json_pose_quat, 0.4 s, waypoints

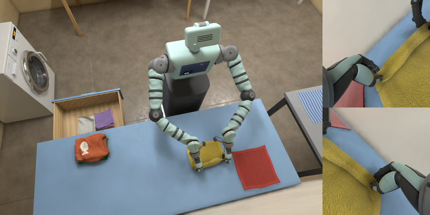R 676 -96 819, 17 8 -98, 99 -1 17, 5, tips 14 33 103, 18 50 105, 3 51 105. L 665 86 819, 17 -9 -98, -99 1 -17, 5, tips 15 -33 103, 18 -50 105, 4 -52 104. Base. Camera 808 -386 2147, -42 10 -90, 22 98 0
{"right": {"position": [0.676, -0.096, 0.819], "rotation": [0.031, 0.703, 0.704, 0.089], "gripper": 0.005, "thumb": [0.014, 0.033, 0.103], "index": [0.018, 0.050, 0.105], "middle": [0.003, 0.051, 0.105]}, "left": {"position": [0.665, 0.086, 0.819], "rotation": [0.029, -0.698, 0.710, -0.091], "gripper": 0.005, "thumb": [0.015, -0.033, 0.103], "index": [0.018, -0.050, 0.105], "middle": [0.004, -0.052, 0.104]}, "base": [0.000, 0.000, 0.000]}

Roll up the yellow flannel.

{"right": {"position": [0.673, -0.097, 0.838], "rotation": [0.101, 0.691, 0.697, 0.165], "gripper": 0.000, "thumb": [0.015, 0.045, 0.098], "index": [0.017, 0.039, 0.101], "middle": [0.003, 0.046, 0.103]}, "left": {"position": [0.663, 0.086, 0.838], "rotation": [0.101, -0.688, 0.699, -0.166], "gripper": 0.000, "thumb": [0.015, -0.043, 0.099], "index": [0.018, -0.041, 0.101], "middle": [0.004, -0.050, 0.103]}}
